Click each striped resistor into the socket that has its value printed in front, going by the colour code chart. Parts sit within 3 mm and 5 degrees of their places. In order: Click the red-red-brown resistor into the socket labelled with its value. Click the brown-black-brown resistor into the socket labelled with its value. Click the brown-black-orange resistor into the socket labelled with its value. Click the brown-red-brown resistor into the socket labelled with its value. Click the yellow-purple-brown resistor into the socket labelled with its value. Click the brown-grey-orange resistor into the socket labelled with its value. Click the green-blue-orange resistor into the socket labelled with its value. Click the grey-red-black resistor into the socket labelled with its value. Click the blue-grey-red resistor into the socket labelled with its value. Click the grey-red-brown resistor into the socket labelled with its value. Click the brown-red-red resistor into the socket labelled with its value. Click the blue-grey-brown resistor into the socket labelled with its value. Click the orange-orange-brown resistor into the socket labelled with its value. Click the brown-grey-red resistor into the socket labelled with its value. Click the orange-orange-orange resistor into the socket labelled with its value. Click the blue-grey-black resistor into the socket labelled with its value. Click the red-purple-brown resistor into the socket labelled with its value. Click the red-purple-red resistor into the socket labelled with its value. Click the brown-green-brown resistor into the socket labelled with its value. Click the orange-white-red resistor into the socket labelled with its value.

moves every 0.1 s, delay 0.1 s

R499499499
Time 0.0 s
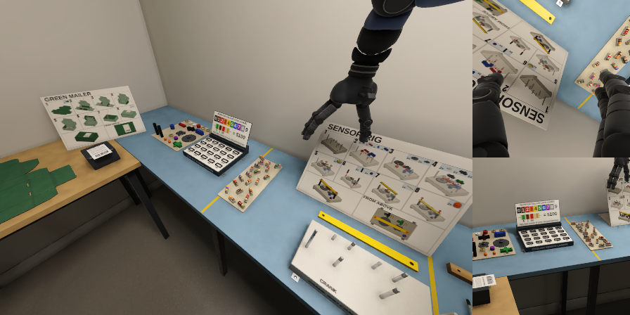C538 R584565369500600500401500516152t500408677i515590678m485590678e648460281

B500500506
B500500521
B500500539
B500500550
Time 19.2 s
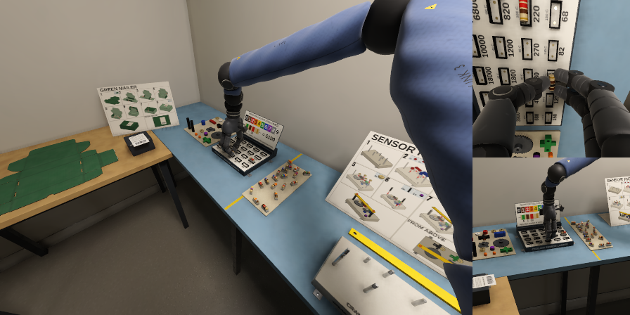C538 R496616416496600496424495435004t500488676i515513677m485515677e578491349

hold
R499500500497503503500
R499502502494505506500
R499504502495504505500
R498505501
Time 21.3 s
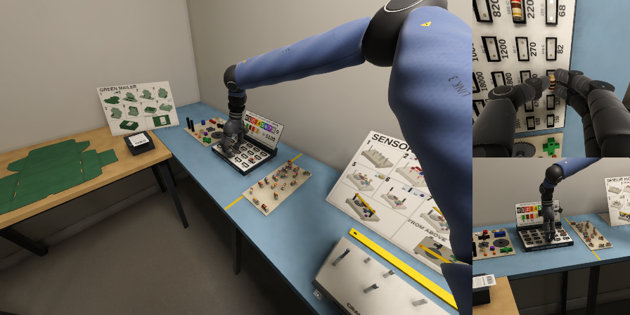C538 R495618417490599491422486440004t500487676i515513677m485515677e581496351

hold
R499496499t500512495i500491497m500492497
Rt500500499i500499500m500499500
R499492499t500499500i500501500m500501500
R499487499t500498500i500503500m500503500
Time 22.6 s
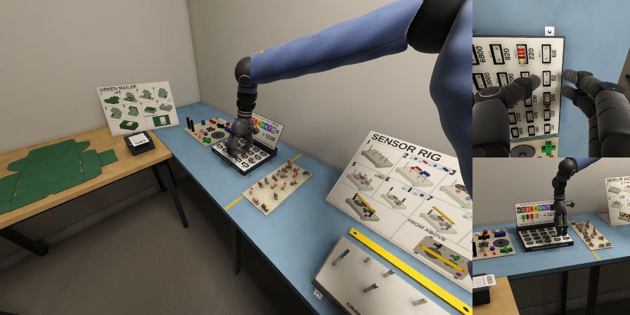C538 R507611402489599492421487440035t500471676i515528678m485528677e599490343

R534499450500515497500
R534499451501520496500e544499477
R534499451501523496500e539497476
R533499451500524495500
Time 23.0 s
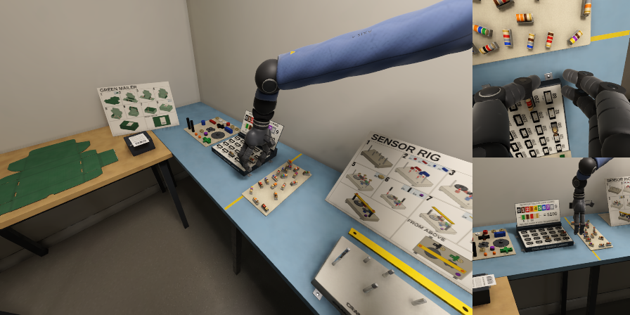C538 R521611382491600496410491457035t500471676i515528678m485528677e619488334

R532500453500524495500
R530502456500523495500
R525507464499520496500e521502486
R518512473499516496500
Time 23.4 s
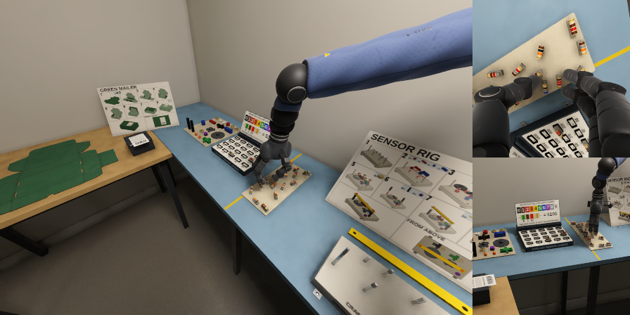C538 R537612360497600500400497494035t500471676i515528678m485528677e635488323

R509513485499509497500
R502510494499503499500
R499505499
hold
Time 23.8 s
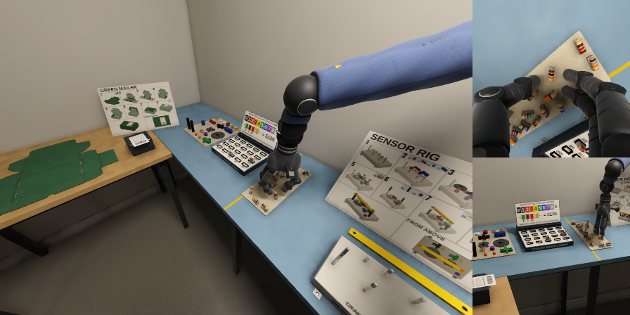C538 R541617355500600500400500506035t500471676i515528678m485528677e636489323

hold
R499502499t500503500i500496500m500497500
R499507499500500499500t500504500i500495500
R499512500m500496500
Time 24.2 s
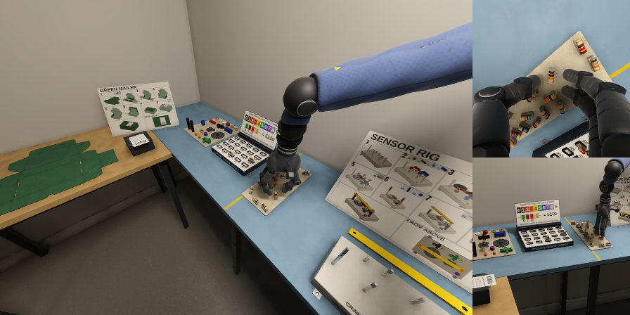C538 R541618355500600499400500506034t500471676i515528678m485528677e636490324

R498513500t500504500i500495500m500496500
R499510499t500504500i500495500
R499505499t500504500i500495500m500496500
Rt500504500i500495500
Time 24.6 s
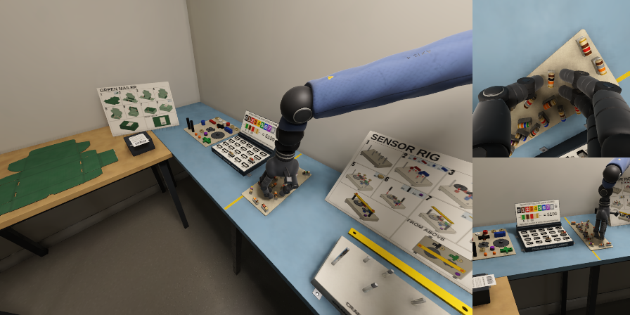C538 R541623355501600499400501506023t500476676i515521678m485523677e635493327

Rt500504500i500495500m500497500
R499499499t500504500i500495500m500496500
Rt500504501i500495500m500497501
Rt500504501i500495500m500496501
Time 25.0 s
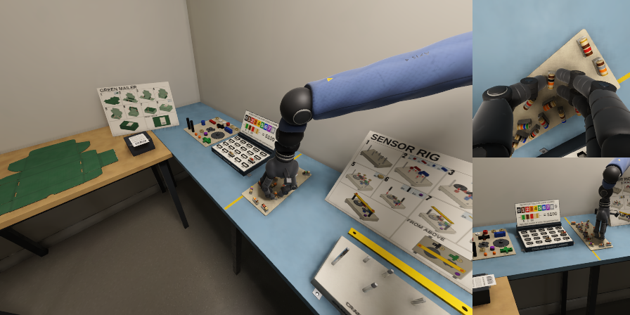C538 R541624355500600499400501506014t500481676i515515678m485520677e635494327

R499498499t500504500i500495500m500496500
R499494499i500495500m500495500
R499488501t500500499i500501500m500495500
R497480508500495500500t500505498i500496498m500497499e498487494
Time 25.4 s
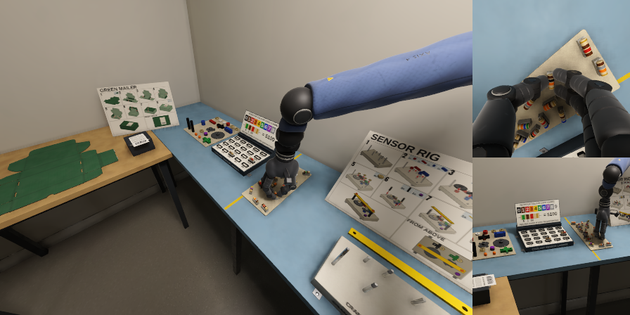C538 R541623355500600499400501506006t500484677i515511679m485516678e635493326

R495474518500489499500t500514494i500490495m500492496
R493475532500481498500t500523490i500483492m500486493
R491481545500475498500t500524488i500481491m500483492e477488508
R490489554500472498500e471492514
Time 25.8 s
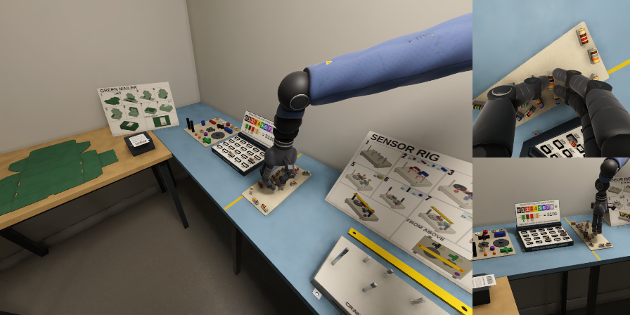C538 R539614363502600499401501490003t500487676i515511678m485514678e631487326

R489495558501472498500t500522489i500480491e468496517
R489498560502472498500e466498519
R489499560502474498500e466500519
R488499560502482499500e466503519
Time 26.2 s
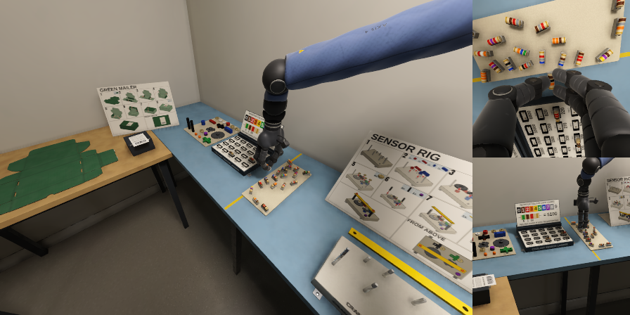C538 R535611387504600500413504451002t500487676i515510678m485514678e617484332

R489500560502489500500e465507520
R489500559e465510520
R490500555
R491504544
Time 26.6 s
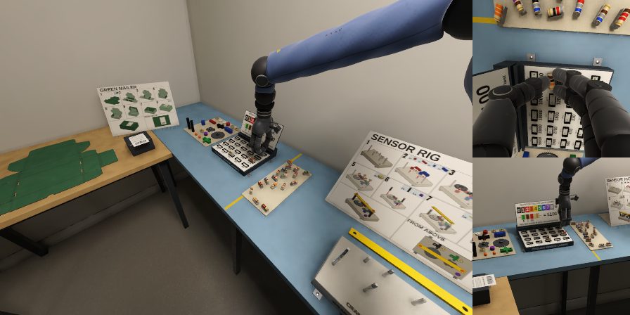C538 R531611413504600501424504435002t500487676i515510678m485514678e602485340

R494508532
R497509518
R499507506
R499504500
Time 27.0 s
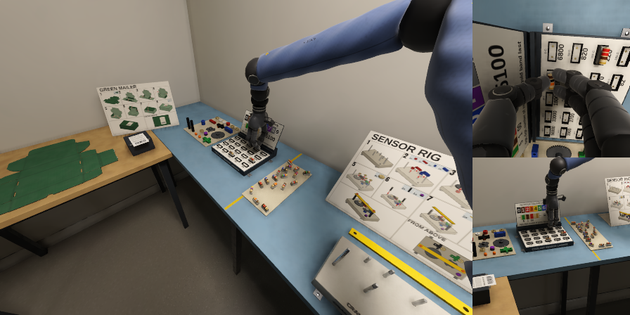C538 R529614427504600502424505435002t500487676i515510678m485514678e593490345

hold
hold
hold
R497499500500506499500
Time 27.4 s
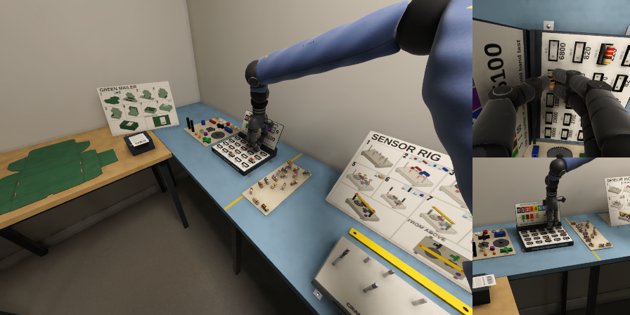C538 R529615428504600503424505435002t500487676i515510678m485514678e593491346

R496500500500510499500
R496502500499507499500
R498504501
R499505500500501500500
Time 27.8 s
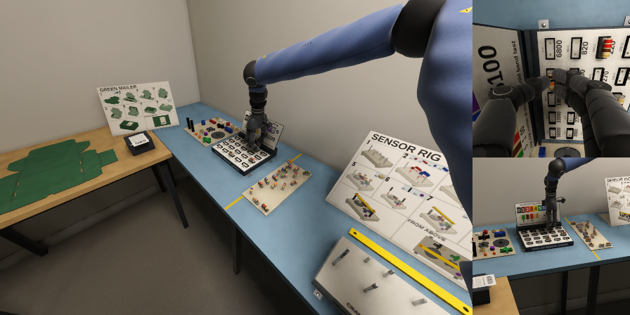C538 R528616428506600502418506443002t500487676i515510678m485514678e591493347

R500506500
R500510500
R499512500e496507505
R499516499
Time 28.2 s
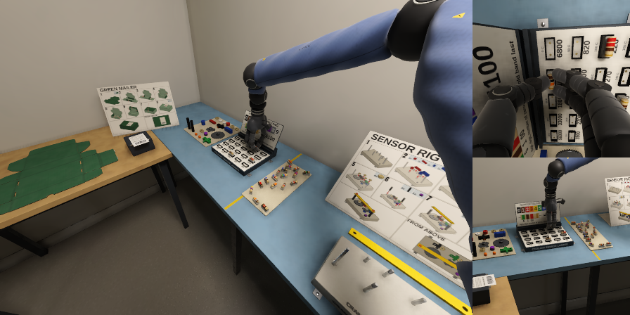C538 R528618429505600502418506443002t500487676i515510678m485513677e591494348

R499519500
Ri500482492
R499517500
R499511500
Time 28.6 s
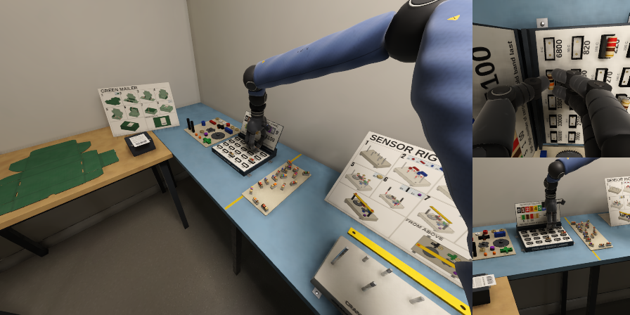C538 R528619430505600502418506444002t500487676i515510677m485513676e591495350

R499503499
R499499499
R499495499
hold
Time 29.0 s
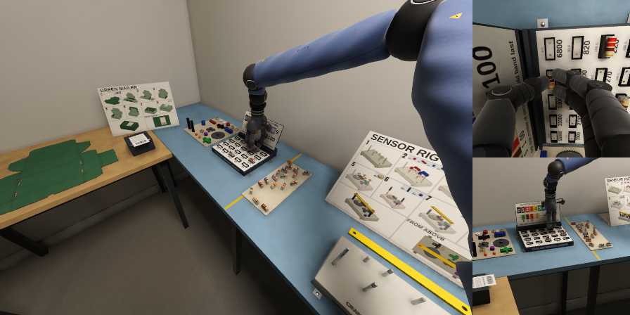C538 R528618429506600501418505443002t500487676i515510677m485513677e591494348

R498496499
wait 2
Rt500512495i500490496m500492497
Rt500501500i500499500m500501500
R499493499t500499500i500502500m500502500
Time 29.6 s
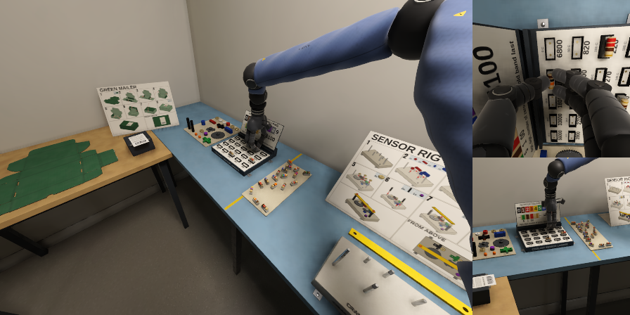C538 R528618428506600502418505443003t500486676i515510678m485513677e591493347

R499488498t500498500i500503500m500503500
R499485491t500496500i500504500m500504500
R499486481t500495500i500507500
R499490466t500496500e515490490
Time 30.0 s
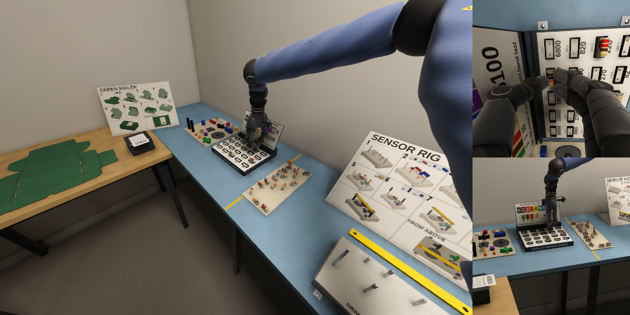C538 R528613426505600502418505443009t500483677i515514678m485517677e594490345

R499495454m500501501e521490488
R499498445e526493487
R499499441e528494486
R499500439e527496487
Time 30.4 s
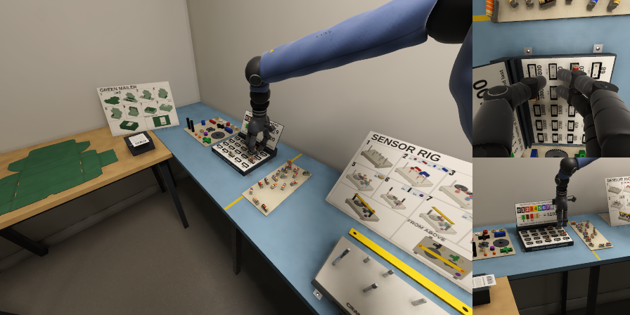C538 R528611410506600503418506443015t500480677i515518678m485518678e602486340

R499499439498501501500e526497487
R499499439e526499487
R499499439498501502500e525500487
R499500439498501502500e523500487
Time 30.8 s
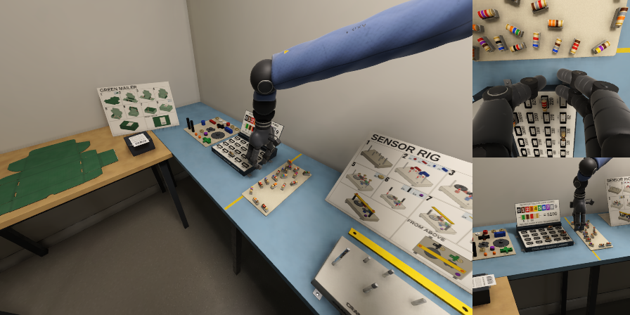C538 R528611381504600502417505444016t500480677i515518678m485518678e616483333

R499499439498502502500e521500488
R499499440e519501489
R499499442498501501500e517500490
R499501450498501501500e514502493
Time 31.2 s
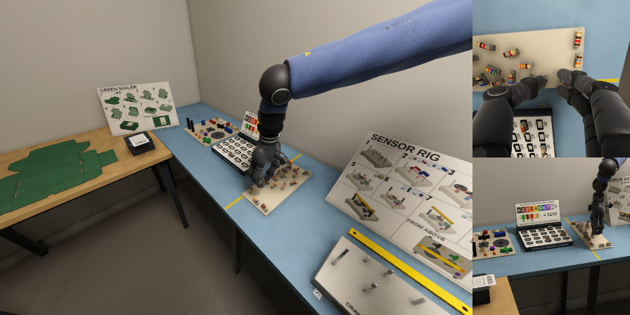C538 R528611356502600501416503446016t500480677i515518678m485518678e623481327

R499503459498501501500e512503495
R499508475498501501500e507507500
R499512487
R498512496
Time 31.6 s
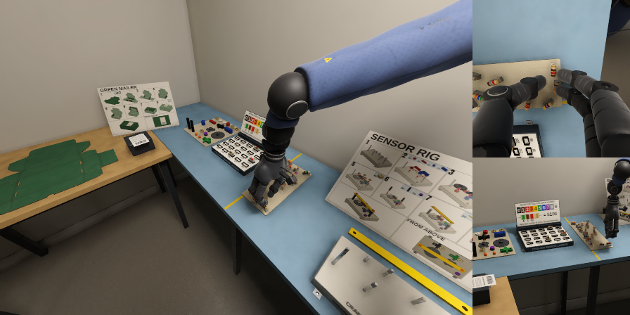C538 R528613342501600501415501447016t500480677i515519678m485518678e625482327

R499510498
R499505499
hold
hold
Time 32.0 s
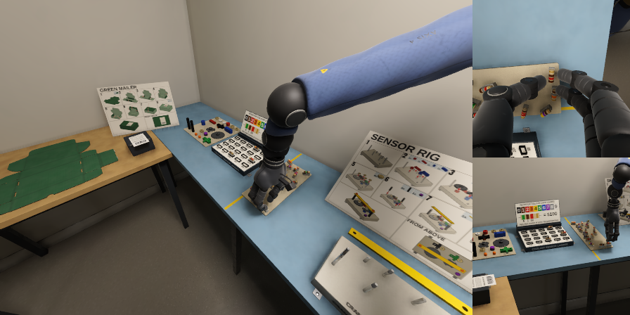C538 R528617341500600499415500447016t500480677i515519678m485518678e625485329

R499503499
R499508500
R499513500
R499513500
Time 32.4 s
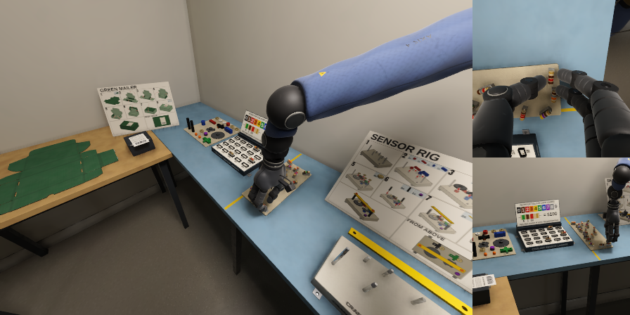C538 R528619341500600499415500447016t500480677i515519678m485518678e625487330

R499510499
R499506499500500501500
hold
R499500499500500500500
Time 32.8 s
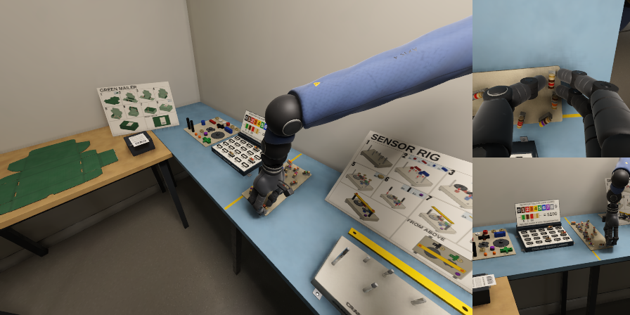C538 R528624341500600499415499447016t500480677i515519678m485518678e625490332

hold
hold
Rt500504500i500496500m500495500
Rt500505500
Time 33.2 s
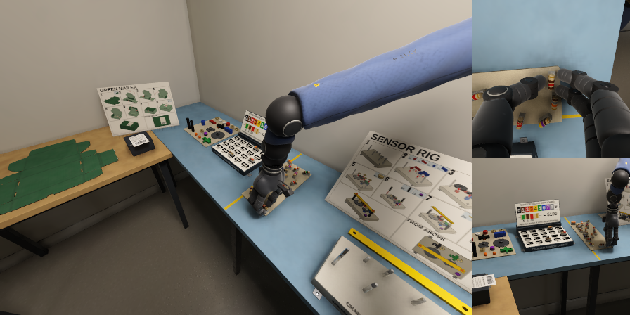C538 R528624341500600499415499447016t500480677i515519678m485518678e625491332

R499500499t500505500i500496500m500494500
Rt500505500i500495500m500494500
Rt500501500i500501500m500499500
R499498499t500509496i500494498m500493497e501498498
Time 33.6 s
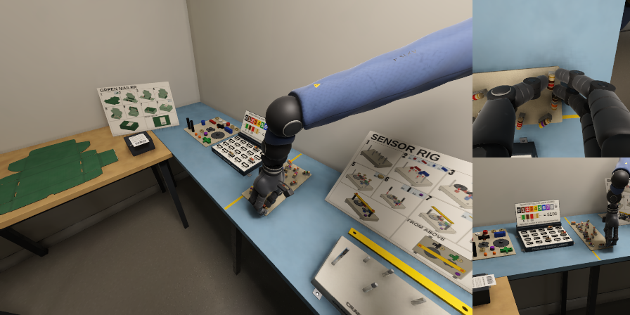C538 R528624341500600499415499447007t500485677i515515678m485514679e625491332

R499494499t500518491i500488494m500487493
R498488500t500523488i500482492m500481491
R495480507m500482492
R492475516500499500500t500522489
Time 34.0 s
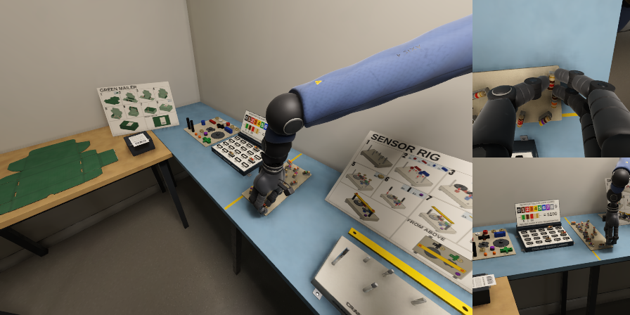C538 R528622341500600499415499447004t500487676i515514677m485512678e625488331

R486475528500497500500e491488498
R480479539500497500500e483490505
R475487547499497500500e477497512
R474495551499496501500e474504517
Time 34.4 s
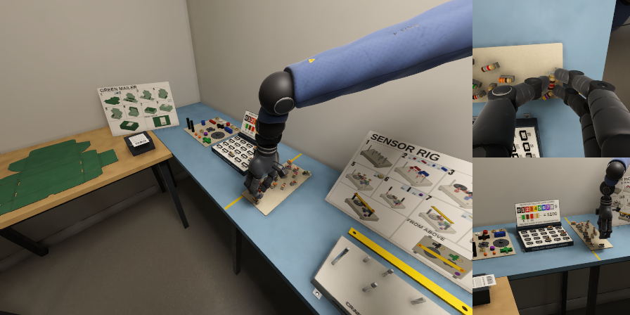C538 R522612352499600499417499444004t500487676i515514677m485512678e620483331

R474499552500496501500e472506518
R474499552501497501500e470506518
R474499552501496501500e467507518
R474499551501496501500e466507517
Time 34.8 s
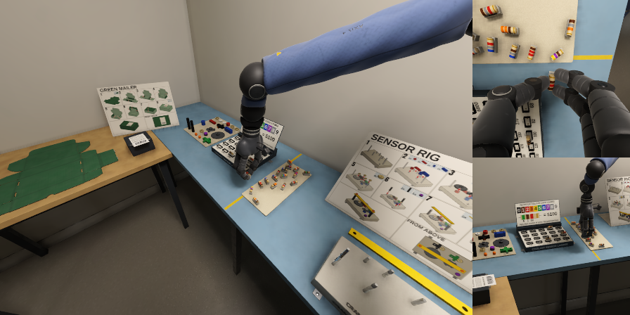C538 R512612374498600497420497440004t500487676i515514677m485512678e607485338

R474499551501497501500e464508517
R474500552501497500500e461509517
R474499553501498500500e458510516
R474499552e457511515
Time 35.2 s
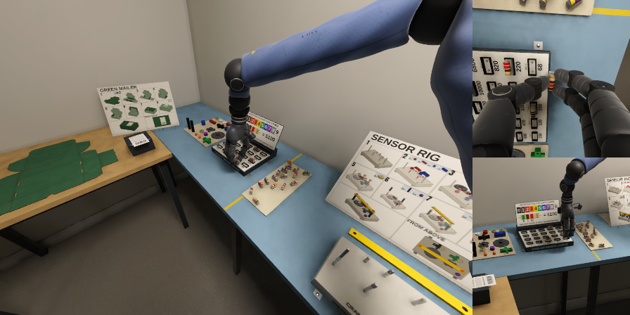C538 R501612397498600496423496436004t500487676i515514677m485512678e591487345

R475500550e456512514
R476501546
R480505538
R485508529
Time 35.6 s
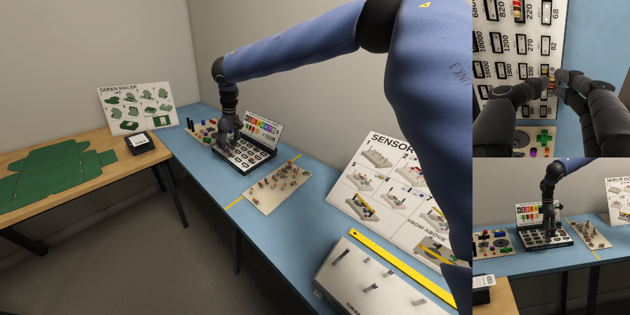C538 R490612420498600496424495435004t500487676i515514677m485512678e568493351

R492510515
R497508505
hold
hold
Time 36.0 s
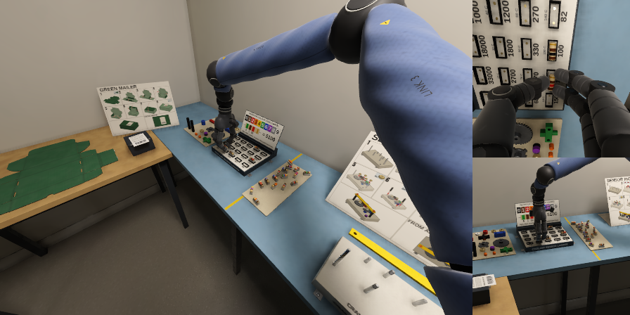C538 R487616426498600496424496435004t500487676i515514677m485512678e565496353

R499499499
R499500499
hold
hold
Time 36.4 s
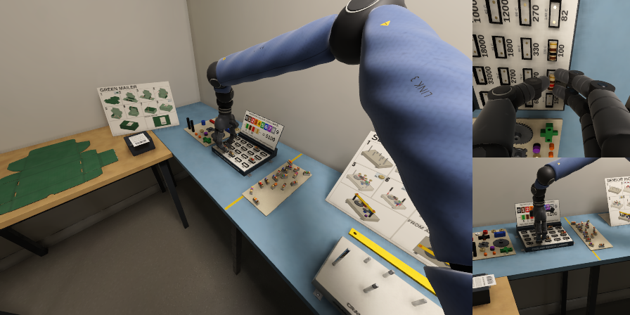C538 R487616426498600497424496435004t500487676i515514677m485512678e565496353

R499500500500495500500
R498501500500491500500
R497502500
R498503500
